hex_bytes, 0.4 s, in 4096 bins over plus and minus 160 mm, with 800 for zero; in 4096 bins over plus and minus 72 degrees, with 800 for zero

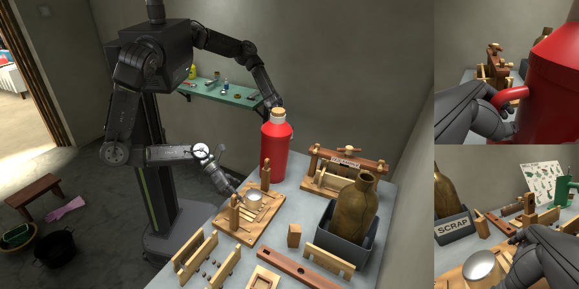R 51 666 678, 74 67 2, 3 0 -100, 59, tips 13 -11 103, 14 87 105, 5 36 67, -8 33 55, -18 33 50. L 256 627 940, -37 67 -65, -87 1 50, 12, tips 13 -27 104, 18 -51 106, 3 -52 105, -10 -52 102, -24 -54 92. Base. Camera 769, -3 56 83, 100 5 0

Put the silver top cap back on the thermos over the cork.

800800800800800800000800800800828803803805A6E94E800800800800800800800800800800800800D9F800800800800800800800800800800800800800800800800800800
